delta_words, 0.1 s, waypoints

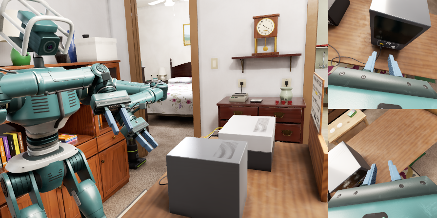R -131 193 708, 40 72 -56, -81 0 -58, 33. L -65 323 904, 64 71 -30, -43 0 -90, 33. Base. Camera 494, -1 20 98, 100 6 0

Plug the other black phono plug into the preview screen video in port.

done
